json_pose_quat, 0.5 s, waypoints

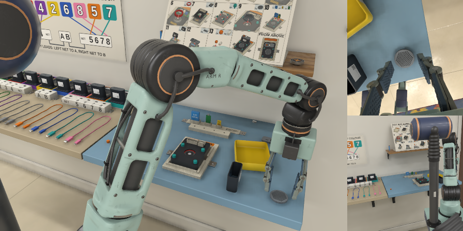R 479 -174 43, 0 1 -100, 24 -97 -1, 56. Base. Camera -148 -317 578, 68 56 -48, 63 -77 -1
{"arm": {"position": [0.479, -0.174, 0.043], "rotation": [0.003, -0.993, -0.119, 0.000], "gripper": 0.056}, "base": [0.000, 0.000, 0.000]}

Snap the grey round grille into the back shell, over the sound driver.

{"arm": {"position": [0.478, -0.172, 0.028], "rotation": [0.003, -0.992, -0.123, -0.002]}, "base": [0.000, 0.001, 0.000]}
